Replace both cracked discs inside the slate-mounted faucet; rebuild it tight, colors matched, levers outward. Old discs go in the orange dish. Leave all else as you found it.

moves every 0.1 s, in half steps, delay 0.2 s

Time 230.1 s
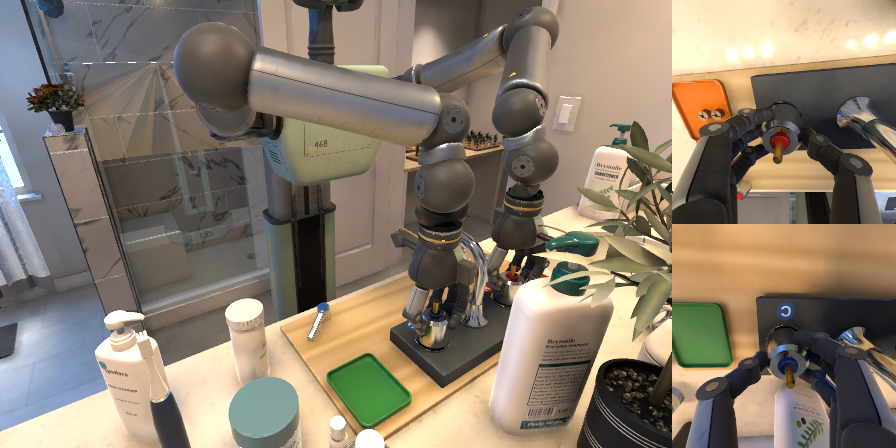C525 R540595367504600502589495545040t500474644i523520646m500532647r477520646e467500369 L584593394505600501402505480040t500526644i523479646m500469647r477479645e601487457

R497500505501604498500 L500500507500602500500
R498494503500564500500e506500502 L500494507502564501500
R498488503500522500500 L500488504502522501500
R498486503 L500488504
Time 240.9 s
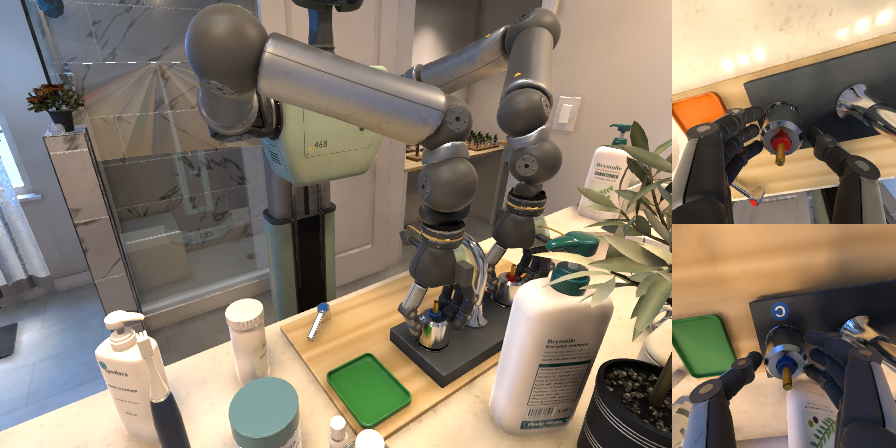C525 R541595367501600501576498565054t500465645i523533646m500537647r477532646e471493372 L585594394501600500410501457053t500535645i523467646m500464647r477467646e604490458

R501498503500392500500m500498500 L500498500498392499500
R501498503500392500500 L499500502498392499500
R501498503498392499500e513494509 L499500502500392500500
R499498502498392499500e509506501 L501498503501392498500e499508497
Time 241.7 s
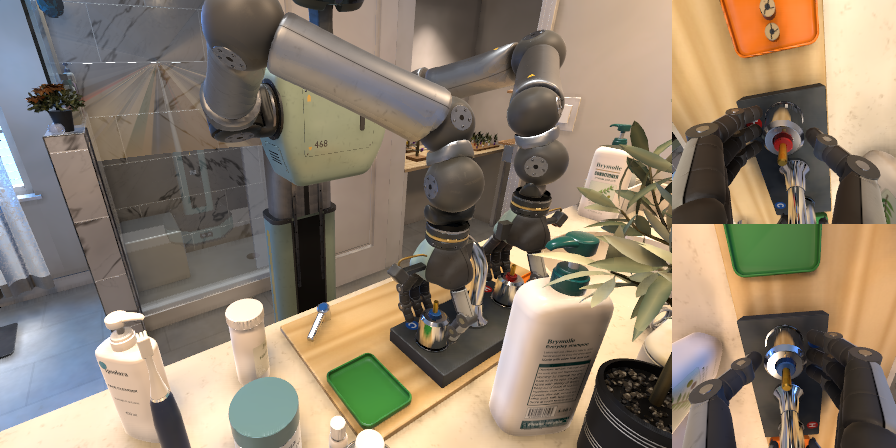C525 R541595367499600502430498572051t500465645i523534647m500534647r477533646e475488376 L585594394499600502549502413051t500535645i523467646m500466647r477467646e608497459

R500498504499392502500e508502503 L500500504500390500500e503506499
R500498504499390502500 L500498504500390500500e503506499
R498500503500392500500e503504499 L500498504500392500500e502502501
R496498502500394500500 L500498504501392498500
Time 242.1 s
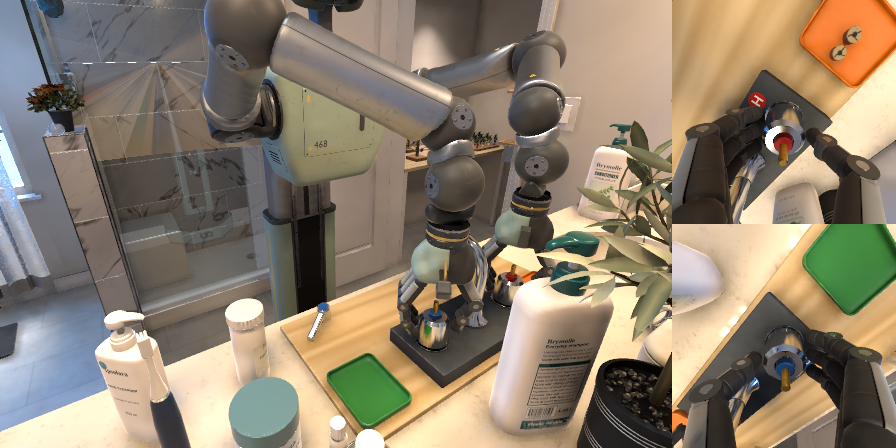C525 R541595367498600500400498498051t500465645i523534647m500534647r477533646e476487377 L585594394498600500597502476051t500535645i523467646m500466647r477467646e609498460

R496498502500390500500e499504497 L498498503501390498500e500502500
R498498503498390499500e499504497 L496498502498392499500
R496500502500394500500e498504496 L496498502498394499500e500500500
R496498502500392500500 L498500503500390500500e496500495
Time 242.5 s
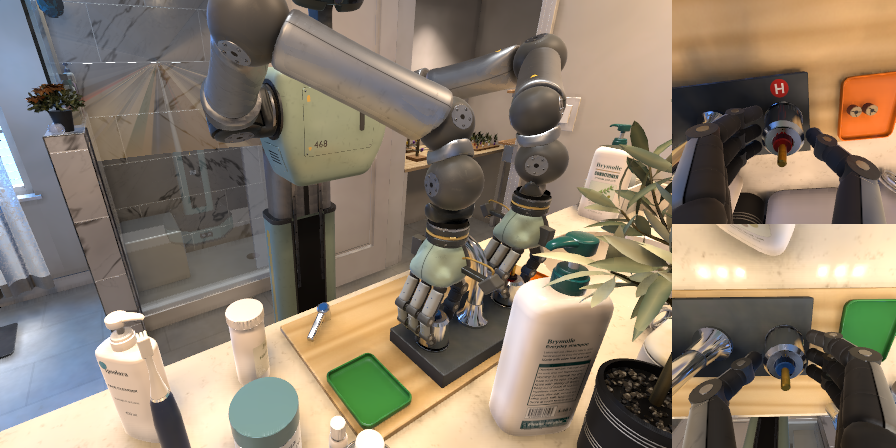C525 R541595367499600499433498426051t500465645i523534647m500534647r477533646e475487377 L585594394498600499584502554051t500535645i523467646m500466647r477467646e610498461

R496498502500400500500 L496498502500398500500
R499498502500438500500 L498498503500438500500
R499498502500478500500
hold
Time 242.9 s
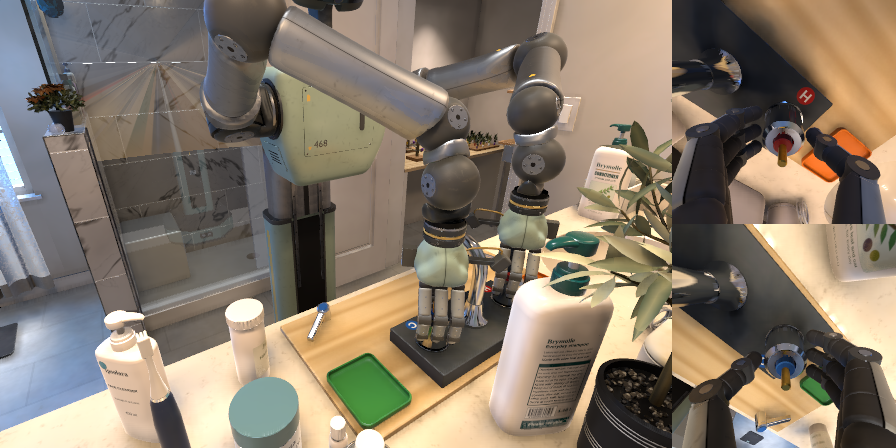C525 R541595368500600499502499400051t500465645i523534647m500534647r477533646e476484378 L585594394499600498524502597051t500535645i523467646m500466647r477467646e610499461

hold
Rt500502500i500498500m500498500r500499500 Lt500499500i500501500m500502500r500501500
Rt500505500i500495500m500495500r500495500 Lt500495500i500504500m500505500r500504500
R499498502500502500500t500505500i500495500m500495500 Lm500505500
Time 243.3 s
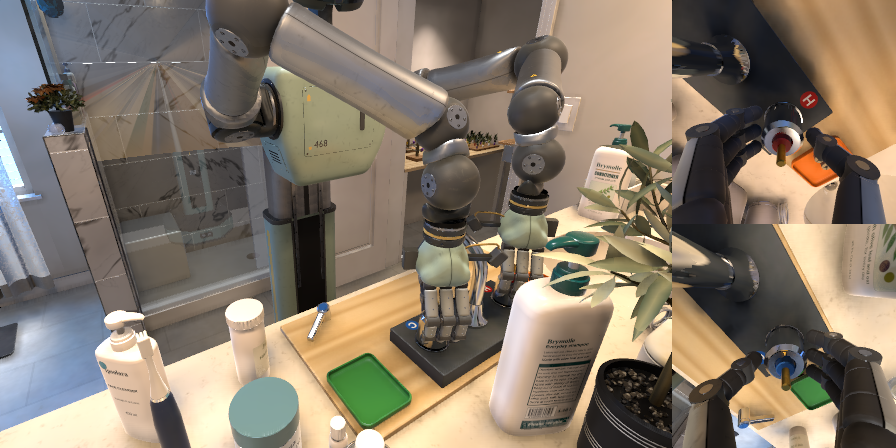C525 R541595367500600499506499400051t500465645i523534647m500534647r477533646e476484378 L585594394499600498520502598051t500535645i523467646m500466647r477467646e610499461

R499498502500504500500t500505500i500494500m500499500r500495500 L499498502500504500500t500495500i500505500m500505500r500504500
R498498503500512500500t500506500i500494500m500501500r500495500 L499498502500512500500t500495501i500504501m500499500r500504501
R498498503500526500500t500501500i500499500m500499500r500500501 L499498502500524500500t500501500i500504500r500504500
R499498502500558500500t500510497i500496498m500492498r500496499 L499498502500558500500t500501500i500503500r500504500
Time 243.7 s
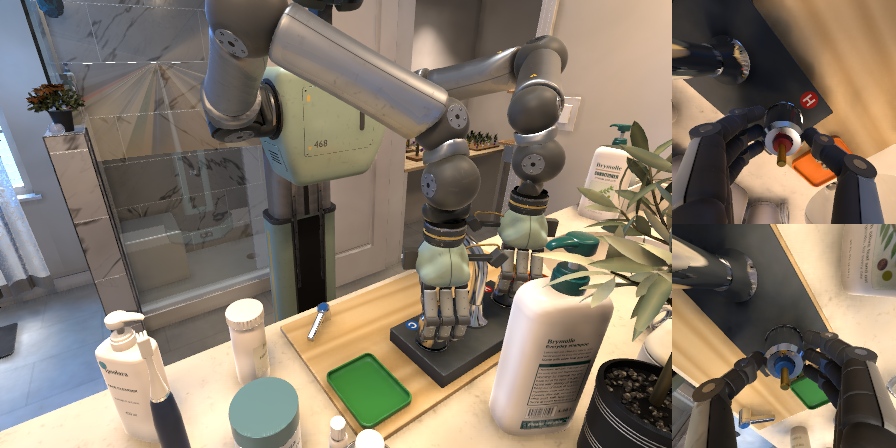C525 R541595367499600499503499400045t500469645i523528647m500532647r477528646e476484378 L585594394499600499523502597044t500531645i523472646m500469647r477471646e610499461

R500500500500590500500t500519493i500492497m500486497r500492497 L500500500500590500500t500490497i500504499m500507499r500504499e487480494
R500500500500606500500t500523492i500490497m500485497r500489497 L500500500500606500500t500479494i500509498m500513498r500508498
R498498499498608499500t500520493i500493498r500494498 L497498501500608500500t500473490i500512496m500516496r500511497
R499498497500610500500i500493499m500483497r500496500 L497498498499610502500t500477492i500508497r500508498e482476491
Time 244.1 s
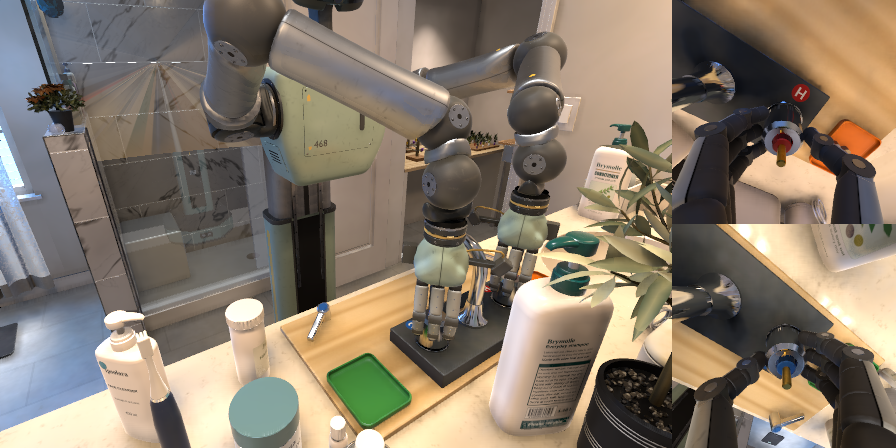C525 R541595368499600499455499411041t500473644i523523645m500531646r477522645e475489375 L585594394499600499567502574042t500529645i523476646m500469647r477475646e608495460

R498498496500608500500t500517495m500484497r500497500 L496498500499608502500t500479493i500506498m500517496
R497498498500610500500t500516495i500494499m500485497r500498500 L496496500500610500500t500482495i500504500m500516497r500506499
R497500498500608500500t500515496i500495499m500486497 L494496498502608501500t500484495m500515497r500505499
R495500497500608500500t500514496i500496499m500487497r500499500 L493498500502608501500t500485495i500503499m500514497r500504499e483492489
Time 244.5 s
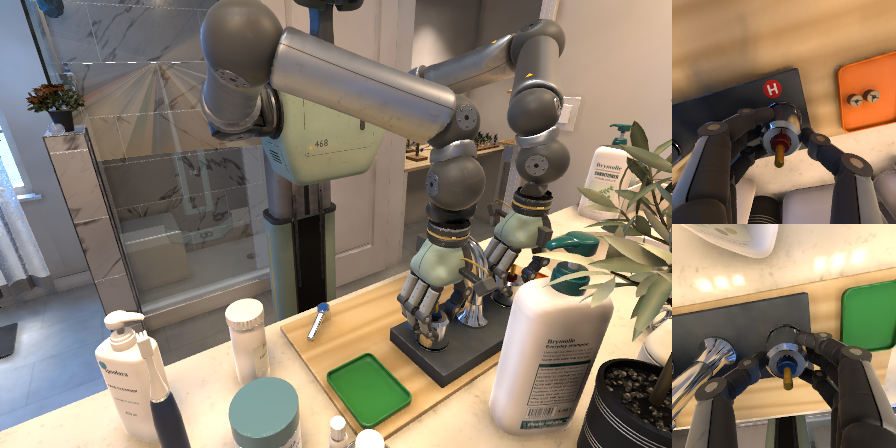C525 R542595368498600500404498473041t500473644i523522646m500531647r477520645e474495373 L586594394498600500600502501040t500527644i523480645m500468647r477478645e605490460

R494498498500610500500t500513496i500497499e498508496 L494498501499610502500t500486496i500502499m500513497r500503499e491502492
R494498498500610500500t500512497m500488498r500500499e498500499 L494498501499610502500t500487497m500512498e494502491
R493500500500608500500r500500499e500498500 L493498503500608500500t500488497i500501500r500502500e492502490
R493500500500608500500 L493498503500608500500e490502489
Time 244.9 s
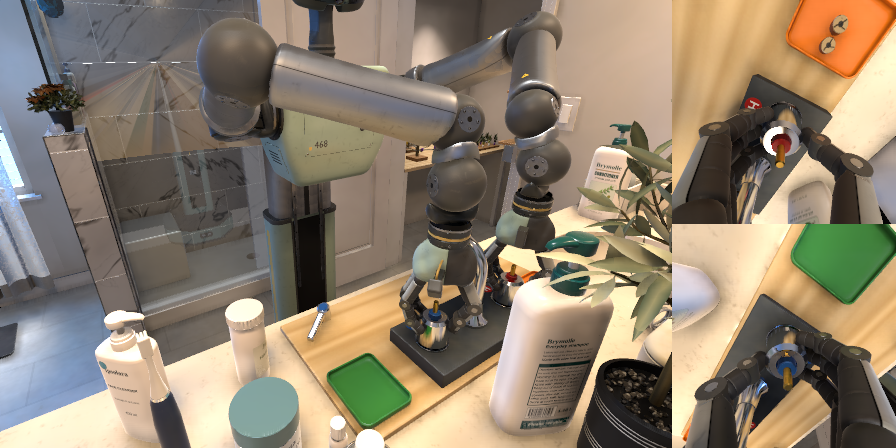C525 R542595367499600501414498552041t500473644i523522646m500531647r477521645e473498371 L586594393499600501569502428041t500527644i523479646m500469647r477478646e603488458

R493498500500608500500r500500501e498504499 L493498503502610501500t500488497m500511498e495506492
R492500502500608500500e498502499 L495498504502608501500t500489497r500502499
R493500503500608500500e497506498 L495498504500608500500e496502495
R493500503500608500500e498504499 L495498504500608500500e500506496
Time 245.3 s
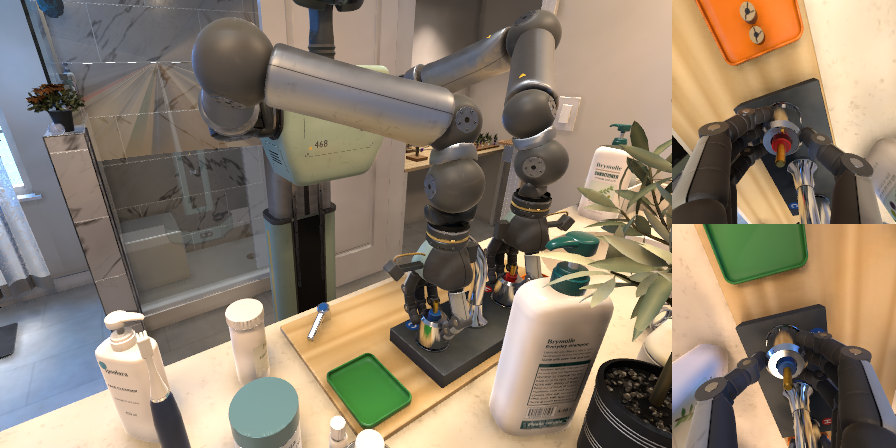C525 R541595366500600502479498598041t500473645i523522646m500531647r477521645e471498371 L585594393500600502495502400041t500527645i523479646m500468647r477477646e602488457

R492500505502608501500 L497498505502608501500t500490498i500501500e502508497
R494500506502610501500e498502499 L497498505502610501500
R494500506500608500500t500511497i500498499r500499499e502502501 L497498505499608502500e500500500
R496500507500608500500t500510497e504502500 L498498506499610502500e506508502
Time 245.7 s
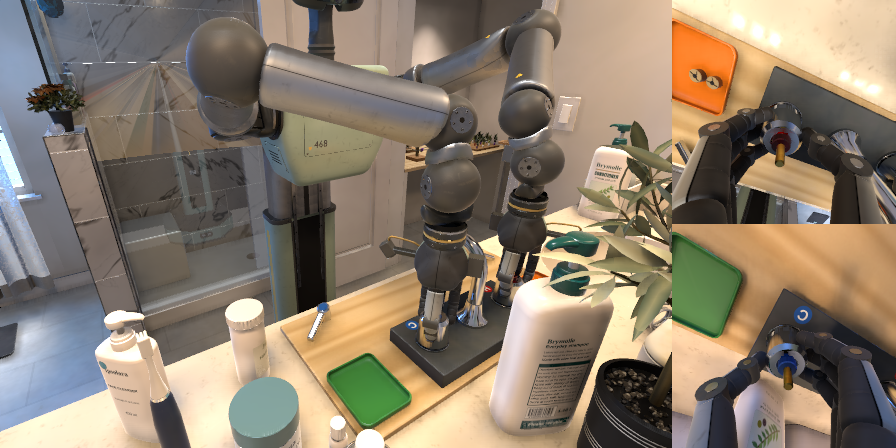C525 R541595366501600501557498582041t500473645i523522646m500531647r477522646e470499370 L585594393501600501424502435041t500528645i523479646m500468647r477477646e602487457

R498500506502608501500i500498500m500488498e504502500 L500498504502608501500e503506499
R498500506502608501500i500497500e503504499 L500498504500608500500r500501500
R498500506500600500500e506500502 L500498504500600500500t500491498m500511498
R500500504500564500500 L501498503500564500500
